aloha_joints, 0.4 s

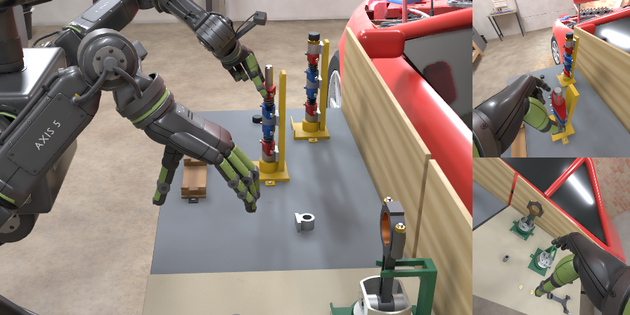R joints 129 81 -84 99 92 -98 18, 399 -447 378, 0 0 -100, 100 0 0, 96, tips 15 -12 123, 21 106 124, 4 106 125, -13 107 122, -28 104 102. L joints 126 45 -121 111 70 -98 159, 522 302 244, 50 0 -87, 0 -100 0, 56, tips 15 2 124, 15 -95 125, 7 -44 73, -10 -42 63, -22 -40 56. Torso joints 331. Base. Camera 428 -1190 816, 2 89 -46, 100 -3 -2
[2.197, 0.779, -2.111, 1.940, 1.223, -1.713, 2.782, 0.58, 0.015, 0.002, 0.124, 0.015, -0.095, 0.125, 0.007, -0.044, 0.073, -0.010, -0.042, 0.063, -0.022, -0.040, 0.056, 2.247, 1.418, -1.462, 1.723, 1.598, -1.709, 0.308, 1.00, 0.015, -0.012, 0.123, 0.021, 0.106, 0.124, 0.004, 0.106, 0.125, -0.013, 0.107, 0.122, -0.028, 0.104, 0.102, 0.331, 0.000, 0.000, 0.000]

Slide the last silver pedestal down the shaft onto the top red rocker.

[2.297, 0.836, -2.092, 2.064, 1.293, -1.793, 2.798, 0.59, 0.015, 0.002, 0.124, 0.015, -0.095, 0.125, 0.007, -0.043, 0.075, -0.010, -0.041, 0.066, -0.022, -0.040, 0.059, 2.248, 1.417, -1.462, 1.721, 1.598, -1.709, 0.307, 1.00, 0.015, -0.012, 0.123, 0.021, 0.106, 0.124, 0.004, 0.106, 0.125, -0.013, 0.107, 0.122, -0.028, 0.104, 0.102, 0.330, 0.000, 0.000, 0.000]
